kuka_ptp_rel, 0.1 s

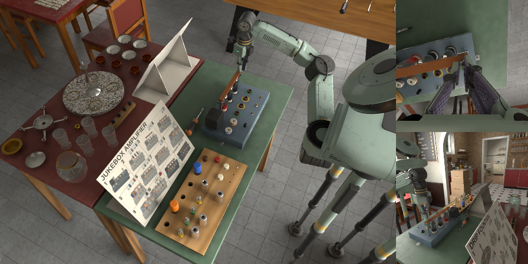R joints 78 105 -75 78 102 -107 -163, 676 -343 172, 1 0 -100, -23 -97 0, 8. Torso joints 621. Base. Camera 303 780 1189, 29 -53 -79, -89 -46 -2

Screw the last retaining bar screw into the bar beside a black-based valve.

PTP_REL {A1 -0.06, A2 -0.16, A3 -0.09, A4 0.07, A5 -0.12, A6 0.10, A7 0.07}
GRIP(0.0)
